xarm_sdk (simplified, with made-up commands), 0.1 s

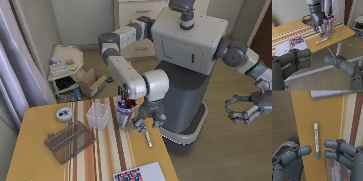R 681 84 796, 0 0 -100, 71 -71 1, 23, tips 0 -20 129, 12 19 130, -12 19 130. L 575 312 942, 40 -77 -50, -92 -36 -19, 25, tips 0 22 129, 12 -20 130, -12 -20 130. Camera 1119 280 1412, -64 -39 -66, -54 84 3
right.set_servo_cartesian([681.1, 83.6, 795.9, 179.6, 0.0, 45.2])
right.set_gripper_position(153)
right.move_thumb(0.0, -20.3, 129.3)
right.move_index(11.5, 19.4, 130.2)
right.move_middle(-11.5, 19.4, 130.2)
left.set_servo_cartesian([575.4, 311.8, 941.5, -159.5, -57.5, -86.3])
left.set_gripper_position(165)
left.move_thumb(0.0, 21.7, 129.0)
left.move_index(11.5, -19.9, 130.1)
left.move_middle(-11.5, -19.9, 130.1)

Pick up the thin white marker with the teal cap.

right.set_servo_cartesian([677.1, 82.4, 780.3, 179.7, 0.0, 45.1])
right.set_gripper_position(152)
right.move_thumb(0.0, -19.8, 128.7)
right.move_index(11.5, 19.7, 130.4)
right.move_middle(-11.5, 19.7, 130.4)
left.set_servo_cartesian([575.4, 311.7, 941.6, -159.5, -57.5, -86.3])
left.move_thumb(0.0, 21.4, 128.9)
left.move_index(11.5, -20.2, 130.2)
left.move_middle(-11.5, -20.2, 130.2)
